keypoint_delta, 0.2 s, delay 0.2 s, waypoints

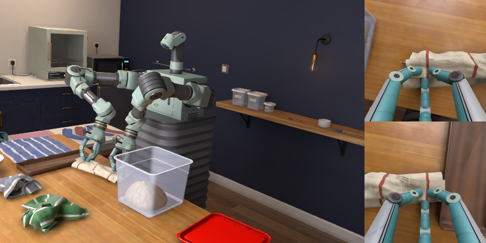R -387 641 1621, -25 89 -38, -48 22 85, 10, tips 0 -14 146, 12 6 146, -11 6 145. L -227 640 1515, -24 89 -38, -97 -22 9, 15, tips 0 16 147, 14 -8 147, -12 -7 146. Base. Camera 1579, 2 25 97, 100 -9 0

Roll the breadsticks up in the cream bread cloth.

R499499499509498490496504513t500494501i505504501m491506502 L500500500490498500510502498t500504500i503499499m491495502 B500500500
